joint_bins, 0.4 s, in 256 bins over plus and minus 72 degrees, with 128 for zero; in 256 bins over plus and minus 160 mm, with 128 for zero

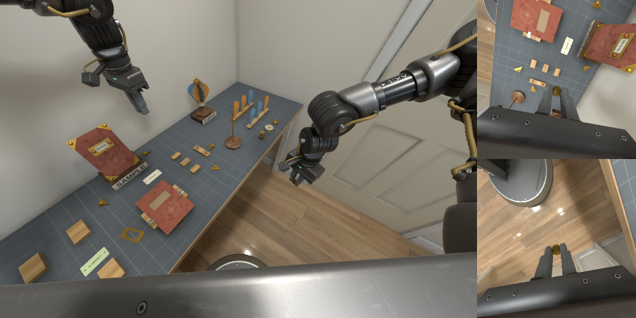R joints 111 30 -126 130 -60 -1 -119, 409 -229 102, 0 0 -100, 85 53 0, 16. L joints 127 24 -126 83 -76 35 110, 584 280 303, 0 0 -100, 53 85 0, 16. Torso joints 717. Base. Camera 125 -5 606, 62 -4 -79, -6 -100 0

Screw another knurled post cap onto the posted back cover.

128 128 128 128 128 128 128 21 128 128 128 128 128 128 128 22 128 128 128 131
